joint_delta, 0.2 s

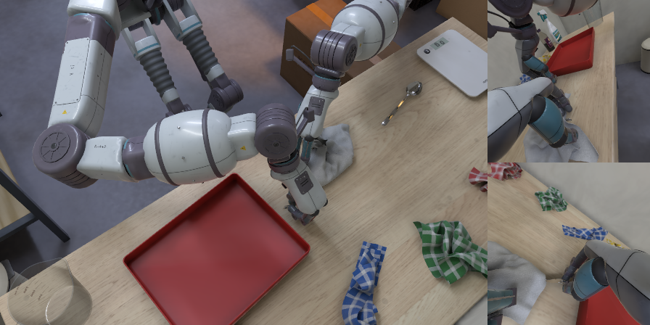R joints 114 41 -69 102 61 -89 53, 805 -128 883, -18 0 -98, 98 5 -18, 0, tips 22 47 153, 32 65 155, 6 59 149. L joints 106 40 -66 119 68 -72 23, 676 -4 871, 0 0 -100, -63 78 0, 41, tips 21 -27 153, 30 -88 155, 6 -88 154. Torso joints 279. Base. Camera 1069 -467 1790, -41 29 -87, 58 82 0

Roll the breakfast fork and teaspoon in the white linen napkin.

R500500500500501500500500t499530487i498485493m502486490 L500500500500500500500499t500499500i500501500m500500500 B500500500
